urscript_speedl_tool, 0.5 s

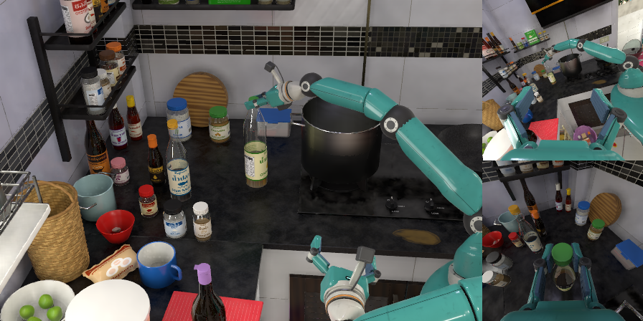R -2 928 1699, -75 47 46, 52 0 85, 31. L 159 784 843, 12 7 99, 92 36 -14, 96. Camera 1267, -2 56 83, 100 4 0

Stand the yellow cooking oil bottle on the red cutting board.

speedl(in_tool([0.005, -0.008, -0.007, 0.02, 0.00, -0.01]), a=5) # right
rq_move(255) # right
speedl(in_tool([0.000, 0.000, 0.000, 0.00, 0.00, 0.00]), a=5) # left
rq_move(0) # left
